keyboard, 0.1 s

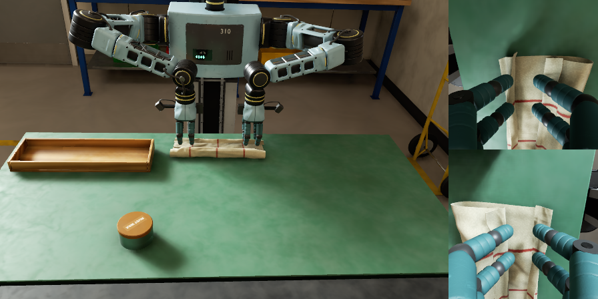R -96 676 1072, 0 100 0, -4 0 100, 20, tips 18 -18 131, 19 18 131, -19 18 131, -19 -18 131. L 113 675 1077, 0 100 0, 4 0 -100, 21, tips 19 18 131, 19 -19 131, -19 -18 131, -19 18 131. Base. Camera 706, 2 56 83, 100 -4 0

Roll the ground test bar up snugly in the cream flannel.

R> r6 w1 L> a1 r5 w4 x1
